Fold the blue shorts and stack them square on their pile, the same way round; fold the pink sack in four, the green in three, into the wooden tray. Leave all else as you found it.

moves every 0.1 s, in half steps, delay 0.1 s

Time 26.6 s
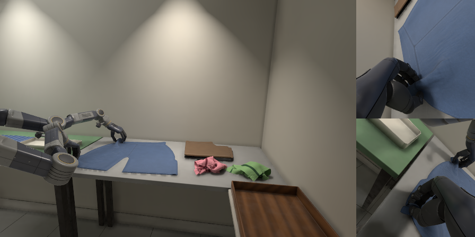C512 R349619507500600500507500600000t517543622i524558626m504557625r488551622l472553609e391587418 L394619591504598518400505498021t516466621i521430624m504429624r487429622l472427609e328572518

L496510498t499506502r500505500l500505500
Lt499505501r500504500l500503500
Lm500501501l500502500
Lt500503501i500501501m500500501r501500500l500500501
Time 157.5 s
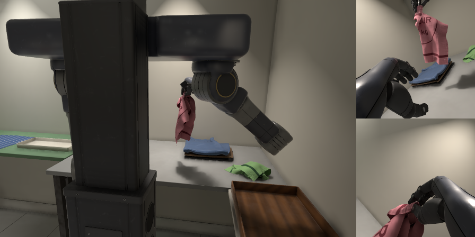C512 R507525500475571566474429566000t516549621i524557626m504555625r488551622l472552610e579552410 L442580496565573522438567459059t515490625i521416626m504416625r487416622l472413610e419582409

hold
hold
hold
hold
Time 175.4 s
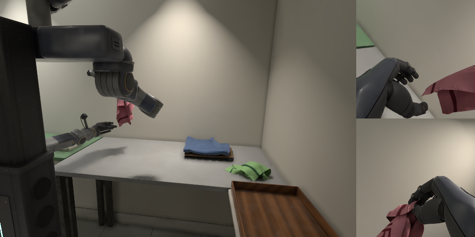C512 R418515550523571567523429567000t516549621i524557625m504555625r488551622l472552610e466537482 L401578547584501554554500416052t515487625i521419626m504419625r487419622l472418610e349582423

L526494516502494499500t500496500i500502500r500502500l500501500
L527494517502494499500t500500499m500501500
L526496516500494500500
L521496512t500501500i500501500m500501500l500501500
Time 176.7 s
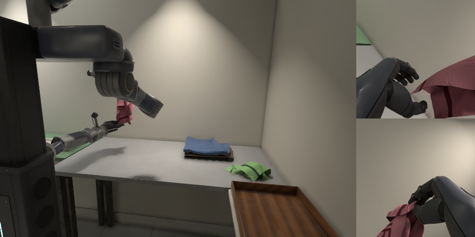C512 R418515550523571567523429567000t516549621i524557625m504555625r488551622l472552610e466537482 L408577553581500559559500419048t515485624i521422626m504422625r487421622l472419610e366578426

Lt500495500i500506500m500505500r500505500l500503500
Lt500496500i500506500m500505500r500505500l500503500
Lt500496500i500506500m500505500r500505500l500503500
Lt500496500i500506500m500505500r500505500l500504500
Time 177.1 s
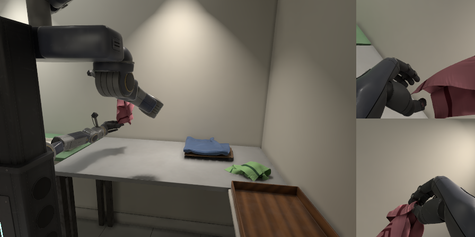C512 R418515550523571567523429567000t516549621i524557625m504555625r488551622l472552610e466537482 L408577553581500559559500419034t515479624i521431626m504429626r487428622l472424610e366578426

Lt500496500i500506500m500505500r500505500l500504500
Lt500495500i500507500m500506500r500505500l500504500
Lt500495500i500507500m500506500r500505500l501505500
Lt500495500i500507500m500506500r500505500l501505500
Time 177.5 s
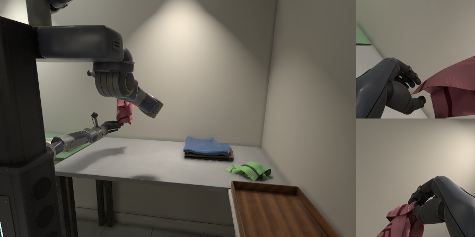C512 R418515550523571567523429567000t516549621i524557625m504555625r488551622l472552610e466537482 L408577553581500559559500419021t515474625i521439626m504436626r487434622l472429610e366578426

Lt500495500i500507500m500506500r500505500l500505500
Lt500495500i500507500m500506500r500505500l500506500
Lt500495500i500507499m500506500r500505500l500506500
Lt500495500i500508498m500506500r500505500l500506500
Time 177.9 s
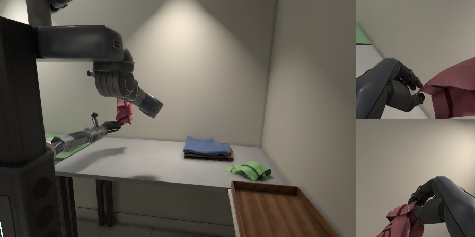C512 R418515550523571567523429567000t516549621i524557625m504555625r488551622l472552610e466537482 L408577553581500559559500419007t515467625i521447626m504443626r487441622l472436610e366578426

Lt500495500m500506500r500506500l500506500
Lt500494500m500506500r500506500l500506500
Lt500493499m500506499r500506500l500506499
Lt500492499r500506500l500506499
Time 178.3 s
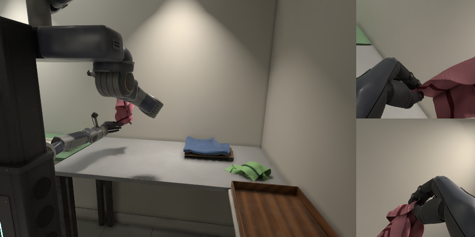C512 R418515550523571567523429567000t516549621i524557625m504555625r488551622l472552610e466537482 L408577553581500559559500419000t515464625i522451625m504451626r487448622l472444610e366578426

Lt501489497i499506498l500506500
Lt502475490i498514494m501506497
Lt505462481i497521490m501510494
Lt505460478i496523488m501511493
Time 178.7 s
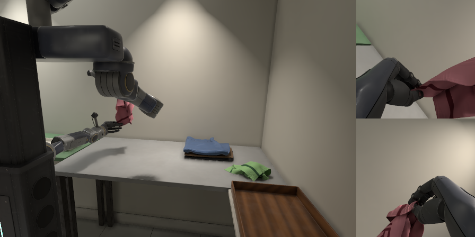C512 R418515550523571567523429567000t516549621i524557625m504555625r488551622l472552610e466537482 L408577553581500559559500419000t515461625i523451625m504453626r487453622l472450610e366578426

Li495522489
hold
Lm499510494
hold
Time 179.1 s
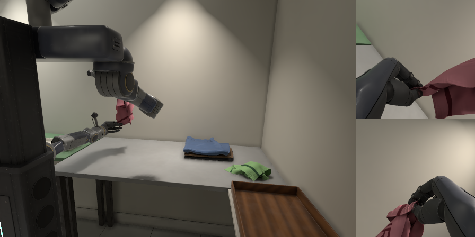C512 R418515550523571567523429567000t516549621i524557625m504555625r488551622l472552610e466537482 L408577553581500559559500419000t514460625i522451625m505453625r487453622l472451609e366578426

hold
hold
hold
hold
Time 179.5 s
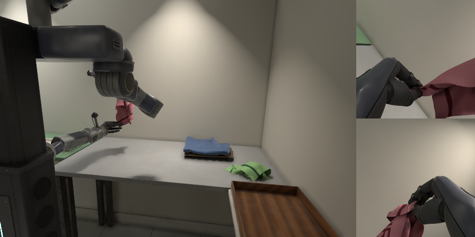C512 R418515550523571567523429567000t516549621i524557625m504555625r488551622l472552610e466537482 L408577553581500559559500419000t514460625i522451625m506453625r487453622l472451609e366578426

hold
hold
hold
hold
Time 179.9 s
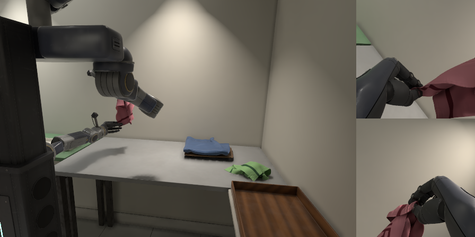C512 R418515550523571567523429567000t516549621i524557625m504555625r488551622l472552610e466537482 L408577553581500559559500419000t514460625i522451625m506453625r487453622l472451609e366578426

hold
hold
hold
hold
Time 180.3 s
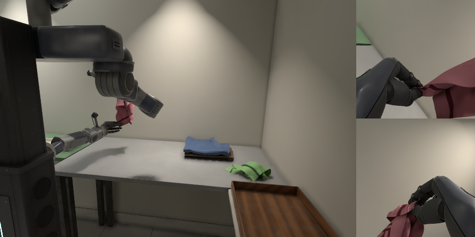C512 R418515550523571567523429567000t516549621i524557625m504555625r488551622l472552610e466537482 L408577553581500559559500419000t514460625i522451625m506453625r487453622l472451609e366578426

R500500497 L492502493504502505500
R502502496 L486504488508502511500
R504506495 L482504486511504515500
R505508496 L482502486511504515500
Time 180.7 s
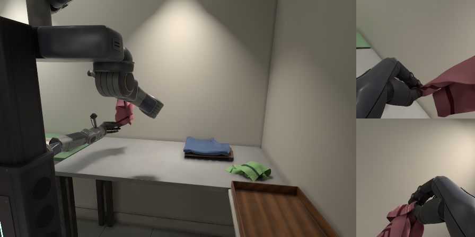C512 R419516550523571567523429567000t516549621i524557625m504555625r488551622l472552610e467538482 L406578551582503558557508418000t514460625i522451625m506453625r487453622l472451609e362579425

R508508497500498500500 L481500487511504515500
R509510496 L482500486513504518500
R511512495500498500500 L481500484514506519500
R508512494500496500500 L482498486514508519500
